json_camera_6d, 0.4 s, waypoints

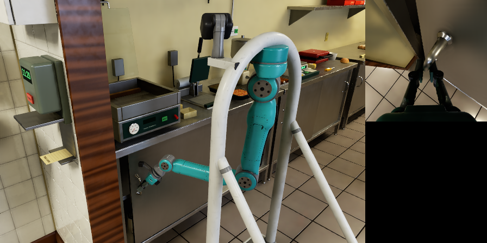R -228 360 1584, -65 63 42, 19 -40 90, 12. Camera 1590, 0 -92 -40
{"arm": {"position": [-0.228, 0.360, 1.584], "rotation": [-0.734, -0.664, -0.140, 0.188, -0.396, 0.899], "gripper": 0.012}}

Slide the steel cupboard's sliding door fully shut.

{"arm": {"position": [-0.263, 0.373, 1.555], "rotation": [-0.745, -0.638, -0.194, 0.098, -0.393, 0.914], "gripper": 0.008}}
